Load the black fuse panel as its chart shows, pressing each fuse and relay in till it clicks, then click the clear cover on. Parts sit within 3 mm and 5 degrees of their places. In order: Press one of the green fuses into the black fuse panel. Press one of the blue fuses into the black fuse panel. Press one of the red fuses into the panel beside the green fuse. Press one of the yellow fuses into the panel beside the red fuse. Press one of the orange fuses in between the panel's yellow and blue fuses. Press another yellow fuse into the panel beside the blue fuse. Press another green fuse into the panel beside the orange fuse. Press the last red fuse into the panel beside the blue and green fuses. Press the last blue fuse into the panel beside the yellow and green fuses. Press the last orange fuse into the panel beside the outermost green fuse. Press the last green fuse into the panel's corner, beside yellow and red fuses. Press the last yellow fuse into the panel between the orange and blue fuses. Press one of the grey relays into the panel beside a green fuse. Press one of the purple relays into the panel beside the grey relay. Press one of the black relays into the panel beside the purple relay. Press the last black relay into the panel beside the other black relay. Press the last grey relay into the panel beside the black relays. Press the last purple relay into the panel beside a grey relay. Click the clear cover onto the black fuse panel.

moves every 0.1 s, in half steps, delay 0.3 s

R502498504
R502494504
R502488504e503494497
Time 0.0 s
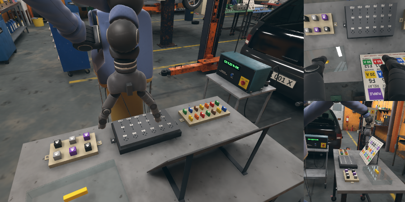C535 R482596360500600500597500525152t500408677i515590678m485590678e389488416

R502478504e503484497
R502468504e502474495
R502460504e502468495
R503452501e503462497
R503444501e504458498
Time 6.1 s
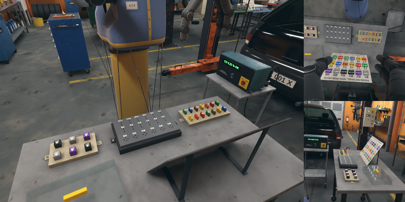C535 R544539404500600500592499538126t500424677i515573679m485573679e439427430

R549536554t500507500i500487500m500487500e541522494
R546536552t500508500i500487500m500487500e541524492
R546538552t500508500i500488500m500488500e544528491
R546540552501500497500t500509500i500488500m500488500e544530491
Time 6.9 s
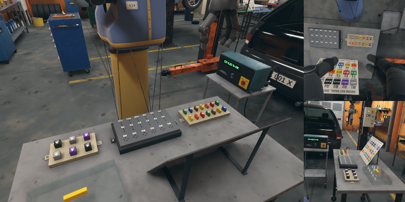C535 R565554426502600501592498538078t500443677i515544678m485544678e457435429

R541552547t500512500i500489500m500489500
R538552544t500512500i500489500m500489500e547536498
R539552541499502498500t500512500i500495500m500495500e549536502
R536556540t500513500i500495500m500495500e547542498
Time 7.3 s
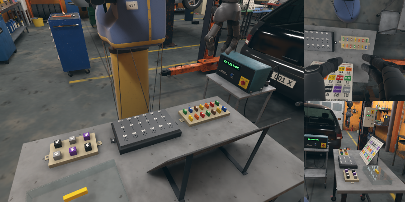C535 R573564435502600501592498538049t500457677i515529678m485529678e468442428

R536558540t500512500e545546497
R533558538501500497500t500506498i500494499m500494499e543546498
R532564536t500514494i500487496m500487496e543548498
R528564531t500503500i500499500m500499500e541548499
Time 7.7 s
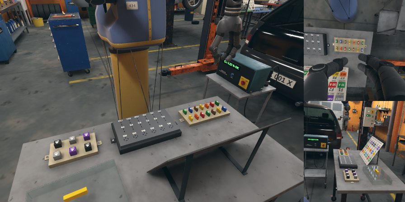C535 R581577444503600501593497538025t500472677i515520678m485520678e478450428

R526566532t500508498i500496498m500496498e542550500
R523568531t500496503i500507502m500507502e539554498
R522566525499502498500i500505502m500505502e534554497
R519572522e531556496
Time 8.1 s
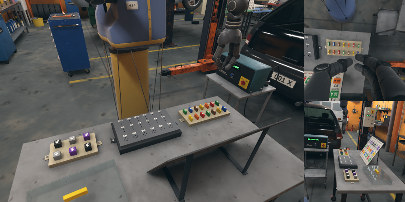C535 R588590451503600502593496537003t500485674i515511676m485511676e488459429

R516574519501500497500e527556496
R511574515
R508572512499500498500
R503566507
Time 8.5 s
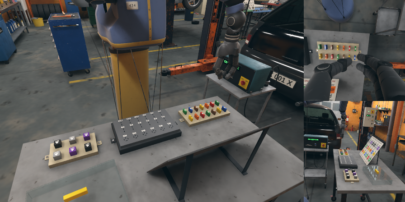C535 R593606456503600502593496537012t500482676i515516678m485516678e496470429

R501558506e514546496
R500542504e507530497
R499528503e505524497
R499518503e504516498
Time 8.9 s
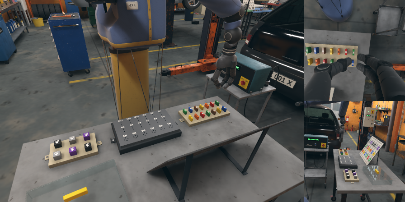C535 R595621458504600502593495537013t500481676i515517678m485517678e501481429

R501508502
hold
R501500502
hold
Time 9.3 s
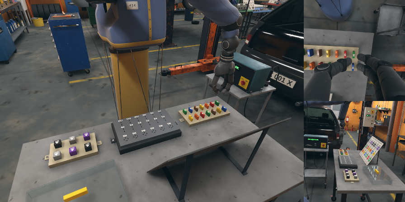C535 R594629458504600502593495537013t500481676i515517678m485517678e502486428

hold
hold
hold
hold
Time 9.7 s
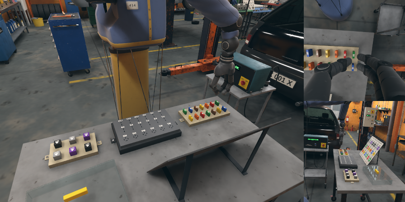C535 R595630458505600502593495537013t500481676i515517678m485517678e502486428

R500494504
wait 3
R501508502
R501518502
R501530502
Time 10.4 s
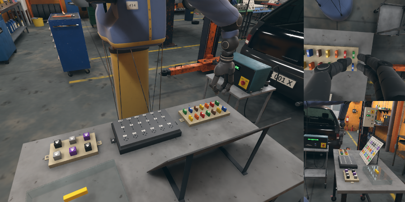C535 R595629458505600502593495537013t500481676i515517678m485517678e502486428

R501540502
R499546503
R500542500e510528502
R500536500e511524504
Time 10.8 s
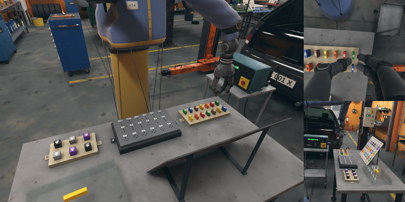C535 R595633458505600502593495537013t500481676i515517678m485517678e503489428

R499528503e507524501
R499518503
R499510503
R499504503
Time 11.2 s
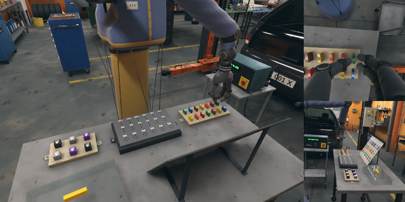C535 R595642458504600502593495537013t500481676i515517678m485517678e505495429

hold
R501498502t500504500i500496500m500496500
Rt500505500i500495500m500495500
Rt500505500i500495500m500495500
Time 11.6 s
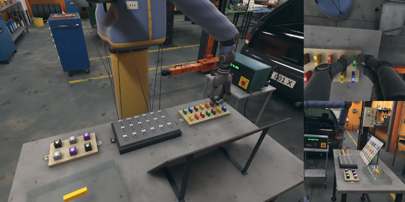C535 R595645458505600502593495537013t500481676i515517678m485517678e506497429

Rt500500501i500494500m500494500
Rt500505498i500495498m500495498
Rt500517492i500488494m500488494
Rt500527485i500481490m500481490
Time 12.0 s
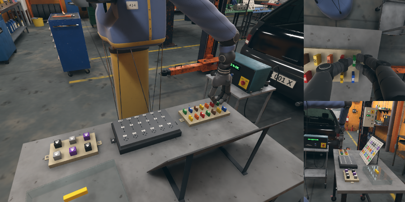C535 R595645458505600502593495537006t500485677i515513679m485513679e506497429

Rt500529484i500479490m500480490
Ri500478490m500479490
hold
hold
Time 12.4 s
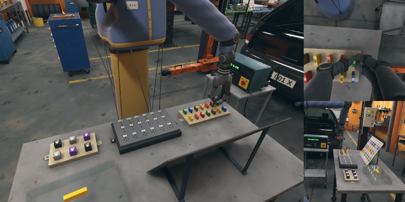C535 R595646458505600502593495537003t500486676i515512678m485511678e506498429

R499490503
R499480503
R501460502
R496442500
R475428489e468446488
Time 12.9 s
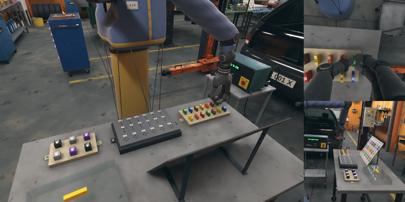C535 R595644458505600502593495537002t500487676i515511678m485511678e506497429

R452426478
R429444466
R414470456e419470458
R408490454e417480459
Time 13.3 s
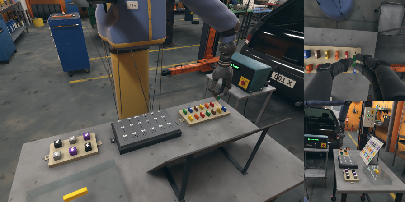C535 R592632456505600501593495537002t500487676i515512678m485511678e502489427

R406496453e415486460
R407498455e414490462
R407496455500500500500e414490467
R407498455e413492470
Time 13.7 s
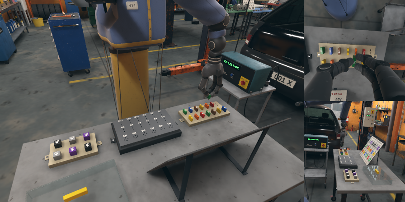C535 R574627447505600502593494537002t500487676i515512678m485511678e485481419

R407498455e412494472
R407498455e412492477
R407498455e409494478
R408496454e408492483
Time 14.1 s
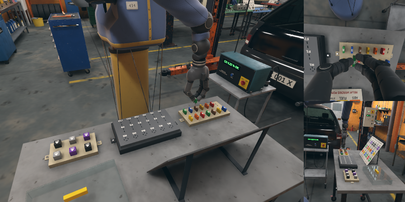C535 R554626437506600502593494537002t500487676i515512678m485511678e466478411

R409498456e407500484
R415498458e395530478
R421502464
R436512470
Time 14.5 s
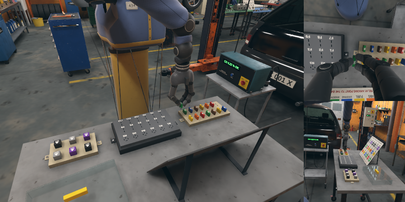C535 R533626426506600502593494537002t500487676i515512678m485511678e446475407

R455518479e445532490
R478522490e464548488
R495522498e480546490
R502516504
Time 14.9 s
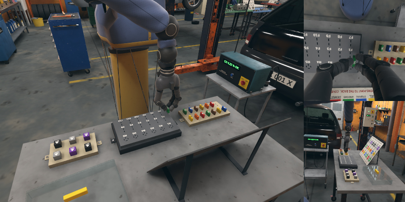C535 R518628418506600502593494537002t500487676i515512678m485511678e427479403

R502510504
hold
hold
hold
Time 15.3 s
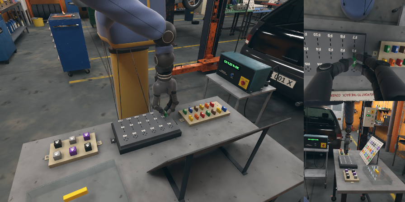C535 R516633417505600502593494537002t500487676i515512678m485511678e422487401

hold
R501498502
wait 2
R503508501500496500500
R503518501500492500500
R503516503
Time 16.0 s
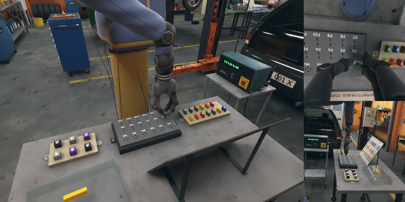C535 R516633417505600502593494537002t500487676i515512678m485511678e422488401

R503510503
R502510504
R500512504
hold
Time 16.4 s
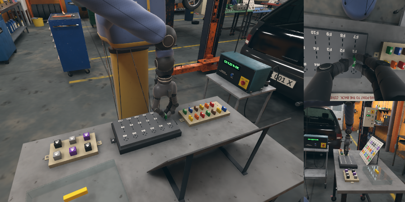C535 R516636417505600502591494540002t500487676i515512678m485511678e423490401

R499512503
Rt500526486i500477489
hold
hold
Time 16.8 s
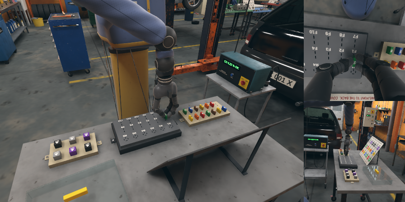C535 R517637417506600502591494540002t500487675i515512678m485511677e424490401

hold
R500508504
R498506505
R499504503
R502502504
R501500502
hold
R497498503
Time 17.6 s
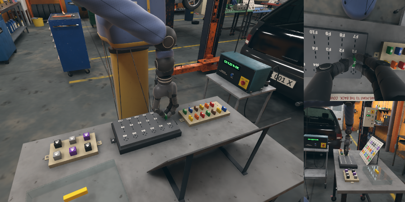C535 R516637417506600502591494540002t500487675i515512678m485511677e423490401

hold
R500498504
R501496506
hold
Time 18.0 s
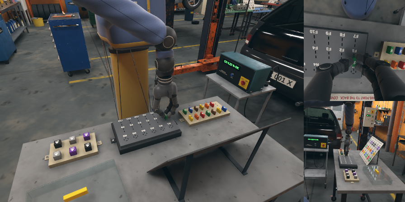C535 R516636417505600502591494540002t500487675i515512678m485511677e423490401

R503500505
R502502504
R502504504
R501504502
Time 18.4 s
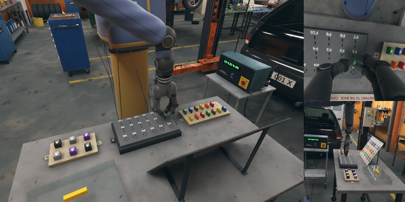C535 R516636417505600502591494540002t500487675i515512678m485511677e423490401

R501504502
R501504502
R502504504
R502504504
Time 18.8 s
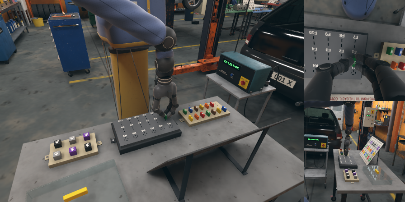C535 R516637417505600502591494540002t500487675i515512678m485511677e423491401

R501504502
R501504502
R502504504
R502506504
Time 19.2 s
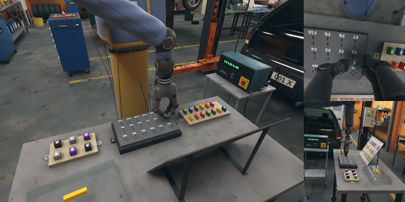C535 R516638417505600502591494540002t500487675i515512678m485511677e424491401

R501506502500498500500
hold
hold
R502504504498500501500
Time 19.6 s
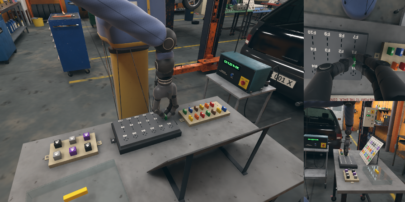C535 R516638417505600502591494540002t500487675i515512678m485511677e424492401

R501498502500500500500
hold
hold
hold
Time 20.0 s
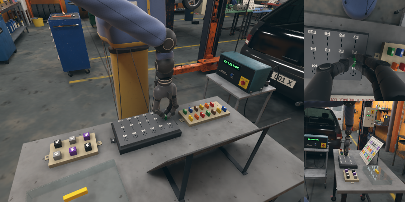C535 R516638417505600502591494541002t500487675i515512678m485511677e424492401

hold
R502506504
R502514504
R501520502
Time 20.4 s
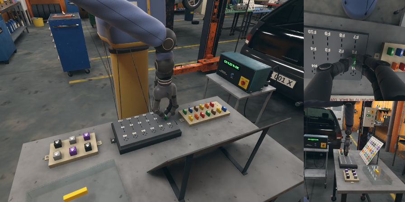C535 R516638417505600503591494541002t500487675i515512678m485511677e423492401

R501524502
hold
R501516502
hold
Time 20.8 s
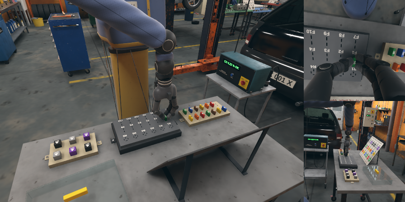C535 R516640417506600503591494541002t500487675i515512678m485511677e424493400

hold
R501508502t500514494i500489496m500489496
R501502502t500500501i500499500m500499500
R501500502t500499500i500501500m500501500
R502498504t500498500i500502500m500502500
R502496504t500497499i500503499m500503499
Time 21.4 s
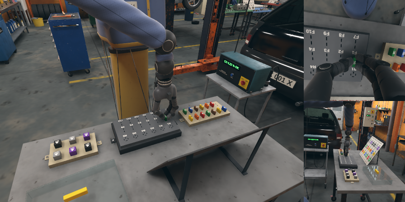C535 R516640417506600503591494541002t500487675i515512678m485511677e424493400

R502490504t500497499i500503499m500503499
R502480504m500503500
R504470505t500501500i500501500e502480504
R517462508t500501501i500501501
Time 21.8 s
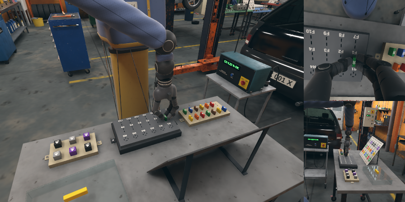C535 R516640417505600503591494541008t500483676i515514678m485514678e423493400

R537462514t500500501
R566472523t500499501m500501501
R590486529500502500500e584500505
R604496534
